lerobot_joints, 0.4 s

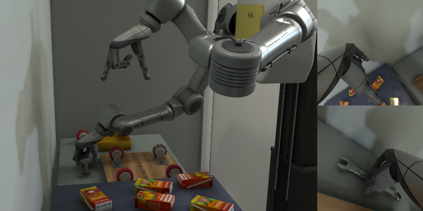R joints 18 18 -27 76 1 -54 40, 662 -258 812, 0 -1 -100, 99 -10 0, 2, tips 18 38 122, 19 66 123, 7 47 71, -11 45 64. L joints 56 56 -44 139 51 -103 79, 557 176 1252, 0 0 -100, -100 0 0, 73, tips 9 10 133, 16 -110 135, 7 -47 80, -11 -43 72. Torso joints 909. Base. Camera 688 1297 1445, -19 -95 -24, -98 19 2
{"right_j1.pos": 17.9, "right_j2.pos": 18.0, "right_j3.pos": -27.0, "right_j4.pos": 75.8, "right_j5.pos": 0.8, "right_j6.pos": -53.7, "right_j7.pos": 39.8, "right_grip.pos": 2, "right_thumb_x.pos": 17.6, "right_thumb_y.pos": 38.0, "right_thumb_z.pos": 121.9, "right_index_x.pos": 18.9, "right_index_y.pos": 65.7, "right_index_z.pos": 122.9, "right_middle_x.pos": 6.8, "right_middle_y.pos": 47.1, "right_middle_z.pos": 71.2, "right_ring_x.pos": -10.8, "right_ring_y.pos": 44.5, "right_ring_z.pos": 63.8, "left_j1.pos": 55.8, "left_j2.pos": 55.9, "left_j3.pos": -43.6, "left_j4.pos": 139.5, "left_j5.pos": 50.8, "left_j6.pos": -103.5, "left_j7.pos": 79.1, "left_grip.pos": 70, "left_thumb_x.pos": 8.7, "left_thumb_y.pos": 10.1, "left_thumb_z.pos": 133.0, "left_index_x.pos": 16.5, "left_index_y.pos": -110.4, "left_index_z.pos": 134.9, "left_middle_x.pos": 6.6, "left_middle_y.pos": -47.1, "left_middle_z.pos": 80.3, "left_ring_x.pos": -11.0, "left_ring_y.pos": -43.2, "left_ring_z.pos": 71.8, "t1.pos": 909.0, "forward.pos": 0.0, "left.pos": 0.0, "turn_left.pos": 0.0}

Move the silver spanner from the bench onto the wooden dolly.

{"right_j1.pos": 17.9, "right_j2.pos": 18.6, "right_j3.pos": -26.6, "right_j4.pos": 79.1, "right_j5.pos": 1.5, "right_j6.pos": -56.6, "right_j7.pos": 39.2, "right_grip.pos": 0, "right_thumb_x.pos": 17.7, "right_thumb_y.pos": 43.2, "right_thumb_z.pos": 120.4, "right_index_x.pos": 19.2, "right_index_y.pos": 60.2, "right_index_z.pos": 121.6, "right_middle_x.pos": 6.8, "right_middle_y.pos": 48.5, "right_middle_z.pos": 68.5, "right_ring_x.pos": -10.8, "right_ring_y.pos": 45.9, "right_ring_z.pos": 61.4, "left_j1.pos": 55.8, "left_j2.pos": 55.9, "left_j3.pos": -43.6, "left_j4.pos": 139.5, "left_j5.pos": 50.8, "left_j6.pos": -103.5, "left_j7.pos": 79.1, "left_grip.pos": 70, "left_thumb_x.pos": 8.8, "left_thumb_y.pos": 9.9, "left_thumb_z.pos": 133.1, "left_index_x.pos": 17.2, "left_index_y.pos": -112.4, "left_index_z.pos": 134.8, "left_middle_x.pos": 6.8, "left_middle_y.pos": -47.2, "left_middle_z.pos": 81.0, "left_ring_x.pos": -11.0, "left_ring_y.pos": -43.2, "left_ring_z.pos": 71.7, "t1.pos": 909.0, "forward.pos": 0.0, "left.pos": 0.0, "turn_left.pos": 0.0}
